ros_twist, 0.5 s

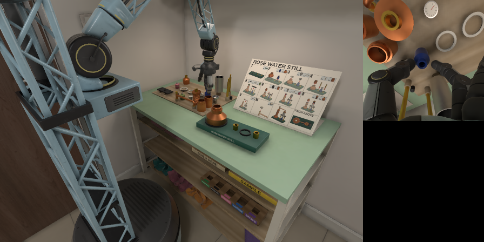R 721 -35 835, 3 5 -100, 64 76 5, 34, tips 0 -30 176, 30 123 158, 0 28 178, -30 122 159. Base. Camera -205 -707 1285, 60 61 -52, 68 -73 -5

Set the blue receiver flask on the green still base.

twist: {linear: {x: 0.000, y: 0.000, z: 0.000}, angular: {x: 0.00, y: 0.00, z: 0.00}}
gripper: {position: 0.019}
thumb: {thumb_x: 0.000, thumb_y: 0.012, thumb_z: -0.001}
index: {index_x: 0.000, index_y: -0.003, index_z: 0.002}
middle: {middle_x: 0.000, middle_y: -0.018, middle_z: 0.000}
ring: {ring_x: 0.000, ring_y: 0.000, ring_z: 0.000}
cmd_vel: {linear: {x: 0.000, y: 0.000}, angular: {z: 0.000}}
